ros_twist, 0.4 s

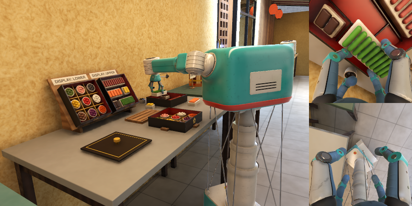R 327 -271 893, 0 -1 -100, -99 -10 0, 80, tips 0 -47 123, 47 0 123, 0 46 123, -46 0 123. L 603 283 870, 0 0 -100, -86 -51 0, 67, tips 0 62 125, 30 0 124, 0 -19 91, -30 0 124. Base. Camera -928 861 1188, 91 -34 -24, -35 -93 -4

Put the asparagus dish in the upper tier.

right_twist: {linear: {x: 0.000, y: 0.000, z: 0.000}, angular: {x: 0.00, y: 0.00, z: 0.00}}
right_gripper: {position: 0.079}
right_thumb: {thumb_x: 0.000, thumb_y: 0.000, thumb_z: 0.000}
right_index: {index_x: 0.000, index_y: 0.000, index_z: 0.000}
right_middle: {middle_x: 0.000, middle_y: 0.000, middle_z: 0.000}
right_ring: {ring_x: 0.000, ring_y: 0.000, ring_z: 0.000}
left_twist: {linear: {x: 0.034, y: 0.016, z: -0.058}, angular: {x: 0.00, y: 0.00, z: 0.00}}
left_gripper: {position: 0.052}
left_thumb: {thumb_x: 0.000, thumb_y: 0.000, thumb_z: 0.000}
left_index: {index_x: 0.000, index_y: 0.000, index_z: 0.000}
left_middle: {middle_x: 0.000, middle_y: 0.000, middle_z: 0.000}
left_ring: {ring_x: 0.000, ring_y: 0.000, ring_z: 0.000}
cmd_vel: {linear: {x: 0.000, y: 0.000}, angular: {z: 0.000}}
